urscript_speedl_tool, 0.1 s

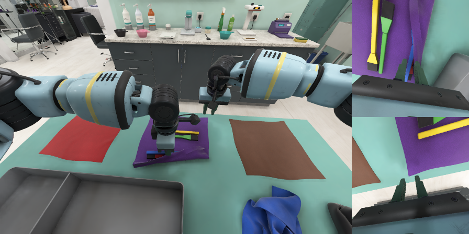R 147 386 409, 1 99 15, -99 0 10, 25. L -26 399 230, 1 100 0, -1 0 -100, 20. Base. Head 0 46. Camera 1264, 0 72 70, 100 0 0

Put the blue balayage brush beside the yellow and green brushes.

speedl(in_tool([0.000, 0.000, 0.000, 0.00, 0.00, 0.00]), a=5) # right
rq_move(197) # right
speedl(in_tool([-0.055, 0.001, -0.001, 0.00, -0.09, 0.08]), a=5) # left
rq_move(208) # left
set_base([0.000, 0.000, 0.00])
set_head([0.00, 0.00])
